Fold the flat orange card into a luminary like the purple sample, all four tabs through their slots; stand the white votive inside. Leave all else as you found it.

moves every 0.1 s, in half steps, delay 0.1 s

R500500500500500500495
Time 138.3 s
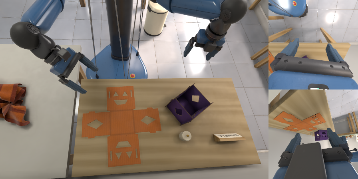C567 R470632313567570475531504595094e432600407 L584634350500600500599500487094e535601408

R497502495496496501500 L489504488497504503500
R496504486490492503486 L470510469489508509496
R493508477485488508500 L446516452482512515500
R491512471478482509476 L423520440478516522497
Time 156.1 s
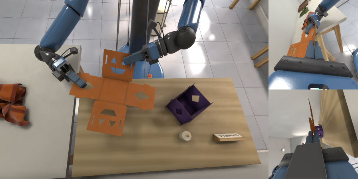C567 R463637310578500437500600500005e459598403 L502622330410540481513564576006e583600416

L496490480540500493500
L494490479538500493500
L494492479538500493500
L494494479540500493500
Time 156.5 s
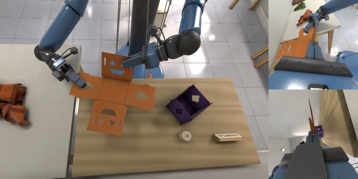C567 R463637310578501437499600500005e459598403 L501619326412548494515539591006e578601404

L494496477540500493500
L494498477538500491500
L494502479538500491516
L494504479540500491500
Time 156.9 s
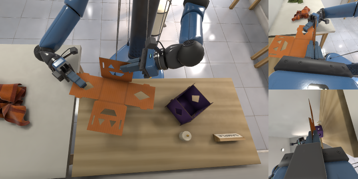C567 R463637310578501437499600500005e458598403 L500617320415552508516511598006e574600391

L494504479536500492534
L495504488523500494500
hold
L499498502
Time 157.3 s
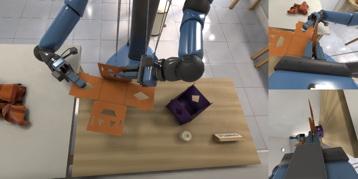C567 R463636309578500437500600500005e458598403 L499618316417552521516486598021e571597380

hold
R501500502500500500500
R500500500 L506500500500500500514
L542496505498492499500
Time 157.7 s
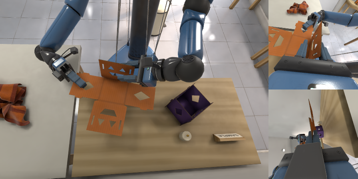C567 R463637310577500437500600500005e459598404 L499618316417552521516486598040e571597380

L578494511497482497528
R501498502 L587506523497474497500
L578524532495468496531
L559538539495466496500
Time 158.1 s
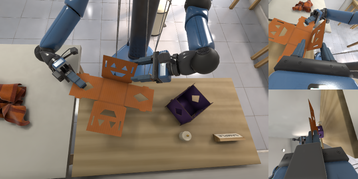C567 R463637309577500437500600500005e459598404 L513618318416554510504488599061e576600391

L544548541495466496513
L538552539493466496500
R498502499499500498500 L536556534493466496505
R500502500499500496500 L527560527495466496500
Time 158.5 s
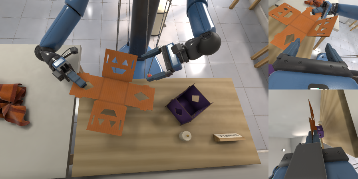C567 R463637310577500437500600500005e459598404 L524628327418556485477492597088e579600415

R502502501499500496500 L520568517495466496500
R502502501499500496500 L509576505495464496500
R500502500499500496500 L497578489495466496500
R500502500499500496500 L480564463495476496500
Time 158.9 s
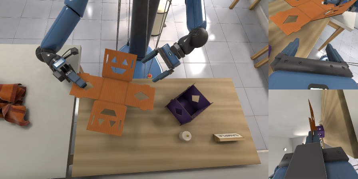C567 R463637310577497437503600499005e458598402 L528643331427557463453497588093e582597431

R499502498499500496500 L467546444497486497500
R499502498 L474524456
L489508482500498500500
hold
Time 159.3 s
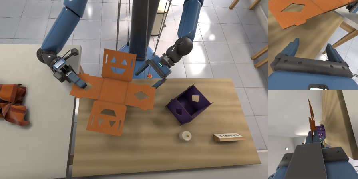C567 R463638309577494437506600499005e457597401 L524653322433557453442500582093e584598424

L499498502
hold
hold
hold
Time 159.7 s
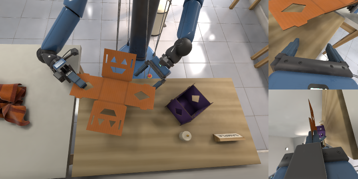C567 R463637310577495437506600499005e457597401 L523654322433557452442500581093e584599424

hold
L501498498
R502498501
hold
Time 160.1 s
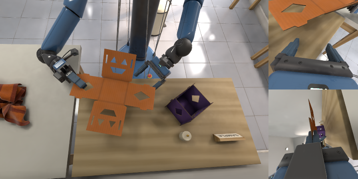C567 R463638309577495437506600499005e457597401 L523654322433557452442500581093e584599424

hold
hold
R504500501502500513500
R507500504506500529500
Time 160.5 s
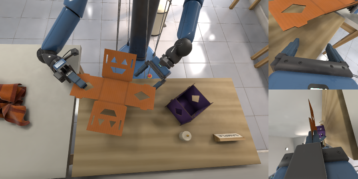C567 R463638309577496437505600499005e457597401 L523653322433557452442500581093e584599424

R507500504506500533500
R505498504506500533500
R504498499506500535500
R504498499506498535500
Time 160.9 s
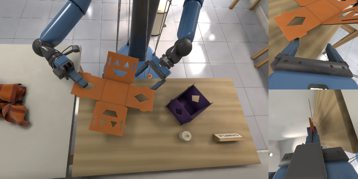C567 R465638310575519437479598504005e462599408 L523653322433557452442500581093e584599424

R507498498506498535500
R509496499506500535500
R511496499506498535500
R513496500506498533500
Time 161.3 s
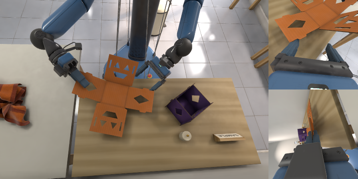C567 R466637310567541438454588508005e467600413 L523654322433557452442500581093e584599424

R513498500506498533500
R513498498506498535500
R515500498506498535500
R517500499506498533500
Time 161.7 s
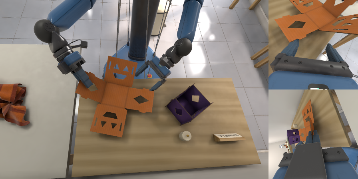C567 R469637309553560440432572512005e470601417 L523653322433557452442500581093e584599424

R517502499508498534500
R517504499508498534500
R520504498506498535500
R520504498506496535500
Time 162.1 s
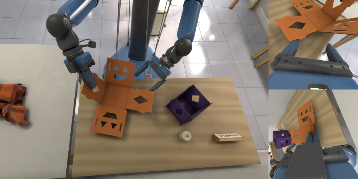C567 R472637309535575443415551515005e471601419 L523653322433557452442500581093e584599424

R520506498508496534500
R520508498508498534500
R522510496506498535500
R522510496506498535500 L498498499
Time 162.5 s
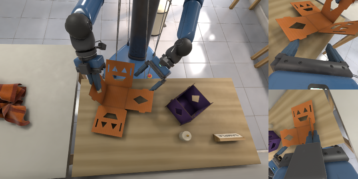C567 R477639308513584447405526517005e472601418 L523653322433557452442500581093e584599424

R521508498508498534500 L491484501
R520506498507498531500 L482470503500500500486
R513504498504498520500 L474466504
L469466505500500500467
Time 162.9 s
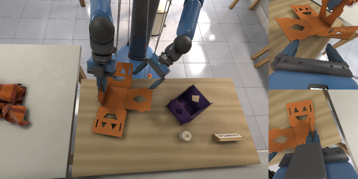C567 R481640307492586450401500517005e473601415 L521649322434557452441500581093e585598424

L470470501
L472478496500502500460
L474486490500502500464
L474492488500500500471
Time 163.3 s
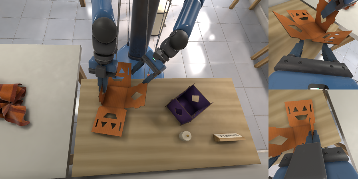C567 R481640307491586450401499516005e473601414 L514644322433557452442500581056e586599423

L476498489
L478504489
L480506490
L483508493
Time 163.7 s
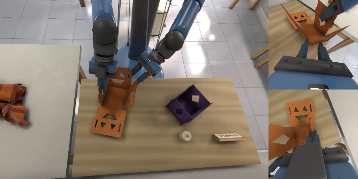C567 R481640307490586450402499518005e473601414 L510644320434558452442500581034e585599419

L488506492
L490506493
L492504491
L494504492499500502497
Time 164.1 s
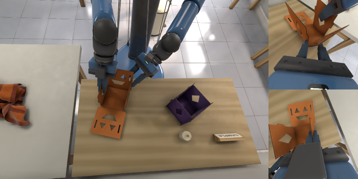C567 R481640307490586450402499519006e473600414 L507645319434558453442500581034e585600417

hold
hold
L498498493498500499509
hold
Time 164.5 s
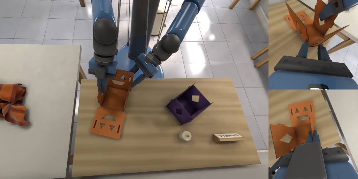C567 R481640307489586450402499519006e473600414 L507646319433558453442500582032e585600416

hold
hold
hold
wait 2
L500506500499498502519
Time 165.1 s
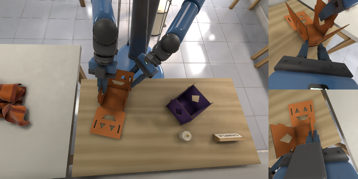C567 R481640306489586450402499519006e473600414 L507646319434558453442500582033e585600416

L503512503499498502533
L510512503
L515512498500500500515
L518508495
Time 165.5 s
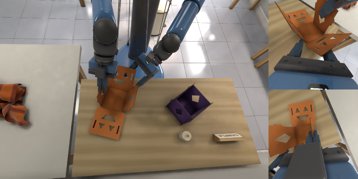C567 R481640306489586450402499520006e473600414 L509648321434557452442500581072e585600418

L519498491500500500505
L520488489
L517480491
L511484493
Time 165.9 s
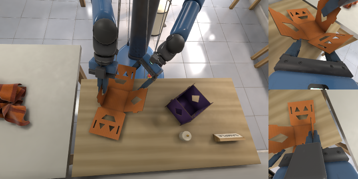C567 R481640306490586450402500520006e473600414 L513647320434558452442500581080e585599420

hold
L502498494
hold
hold
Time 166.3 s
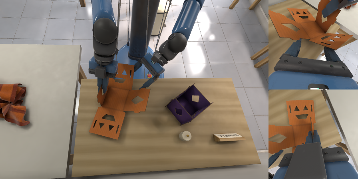C567 R481640307490586450402500520006e473600414 L514646320434558453442500581080e585599420

hold
L504502507500500500503
L506506521500500500506
L513510525
L521516527498500501510
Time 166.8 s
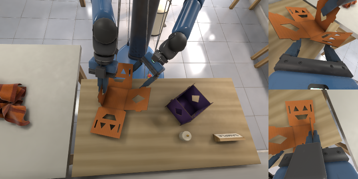C567 R481640307491586450402500518006e473600414 L515647322433558453442499581080e586599422

L525520520
L528520511
L518512503
hold
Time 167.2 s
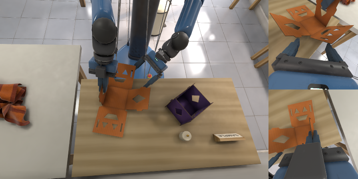C567 R481641307492587451401500516005e473601414 L520650327433557452442500581090e587598427

hold
hold
L497502482
L492502466
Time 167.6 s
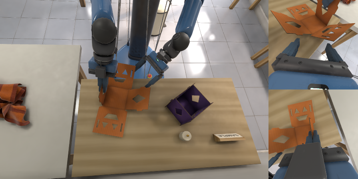C567 R481641307492587451401500516005e473601414 L520651327433557452442500581090e587598427

L488496465
L489490476501500498490
L486480490
L484472497500500500473
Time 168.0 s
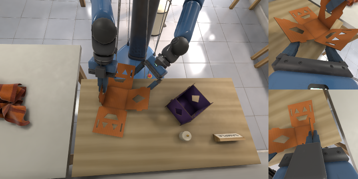C567 R481641307492587451401500516005e473601414 L518650320434558452442500581089e584599421

L482472499
L481476494500500500481
L480484492
L478492491500500500490
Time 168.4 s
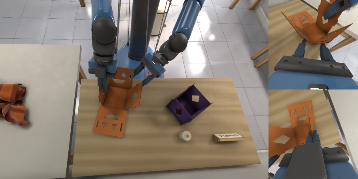C567 R481641307492587451401500516005e473601414 L514644319434558452442500581048e585599420

L478502491500500500492
L477506493500500500497
L481506494
L485506495
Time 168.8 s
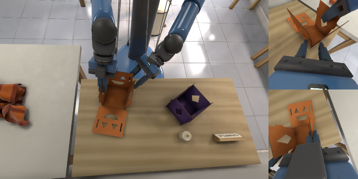C567 R481641307492587451401500516005e473601414 L509645317434558452442500581041e584600416

L488506498
L492504500
L496502499
L496502499
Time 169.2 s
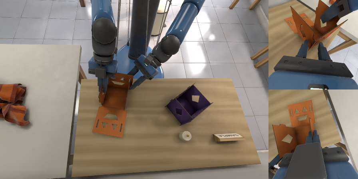C567 R481641307492587451401500516005e473601414 L507646317434558452442500581036e584600415

hold
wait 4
L499502502
hold
hold
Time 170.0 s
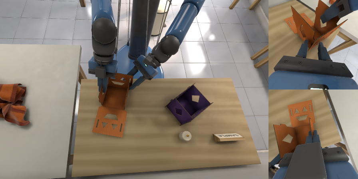C567 R481641307492587451401500516005e473600414 L507646317434558452442500581036e584600414

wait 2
L501502498
L502502494
L499500489
L497500489
